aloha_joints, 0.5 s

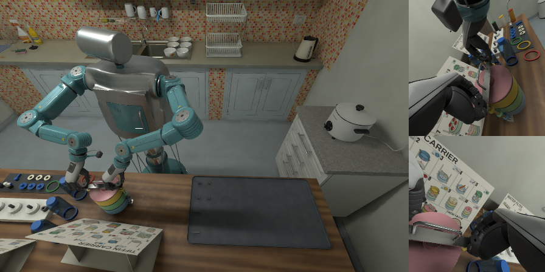R joints 76 25 -86 109 37 -97 97, 482 -80 211, 0 1 -100, 96 -27 -1, 19, tips 14 30 124, 21 64 125, 4 65 125. L joints 104 35 -118 116 53 -43 61, 448 72 211, -1 1 -100, -77 64 1, 19, tips 15 -30 124, 21 -65 125, 4 -64 125. Torso joints 390. Base. Camera 773 548 991, -66 -13 -74, -19 98 0
[1.810, 0.612, -2.063, 2.030, 0.917, -0.743, 1.064, 0.20, 0.015, -0.030, 0.124, 0.021, -0.065, 0.125, 0.004, -0.064, 0.125, 1.334, 0.437, -1.503, 1.906, 0.651, -1.684, 1.686, 0.20, 0.014, 0.030, 0.124, 0.021, 0.064, 0.125, 0.004, 0.065, 0.125, 0.390, 0.000, 0.000, 0.000]

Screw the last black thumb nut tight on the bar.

[1.844, 0.623, -2.109, 1.998, 1.018, -0.606, 0.860, 0.04, 0.016, -0.044, 0.120, 0.020, -0.053, 0.122, 0.004, -0.059, 0.123, 1.329, 0.380, -1.496, 1.861, 0.653, -1.791, 1.803, 0.05, 0.017, 0.044, 0.120, 0.020, 0.053, 0.121, 0.005, 0.059, 0.123, 0.391, 0.000, 0.000, 0.000]
